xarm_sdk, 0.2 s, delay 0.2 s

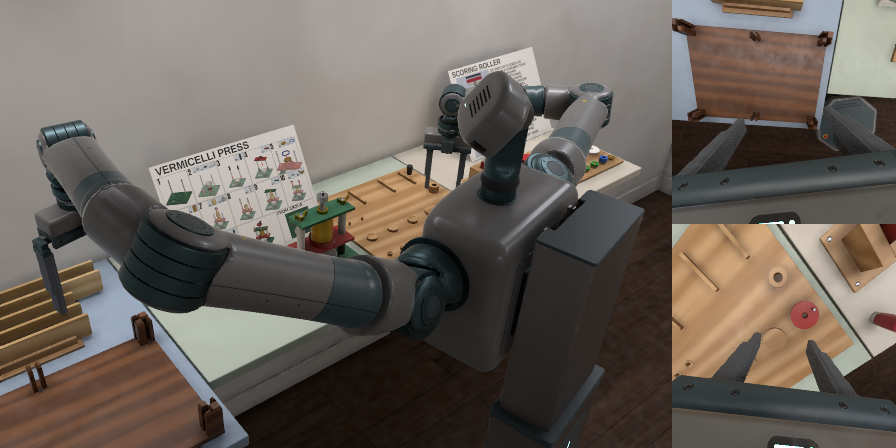R 459 -539 91, 0 1 -100, -88 -47 0, 75. L 501 518 341, 0 0 -100, 0 -100 0, 128. Base. Camera -373 969 1080, 52 -65 -56, -77 -64 3
right.set_servo_cartesian([458.7, -539.2, 91.3, -180.0, 0.6, -61.7])
right.set_gripper_position(496)
left.set_servo_cartesian([500.6, 518.4, 341.1, 179.9, 0.1, 0.0])
left.set_gripper_position(850)
base.move(0.0, 0.0, 0.0)

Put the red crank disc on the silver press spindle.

right.set_servo_cartesian([446.3, -592.3, 70.4, -180.0, -0.1, -57.7])
left.set_servo_cartesian([500.8, 518.4, 341.1, 180.0, 0.1, 0.0])
base.move(0.1, 0.0, 0.0)
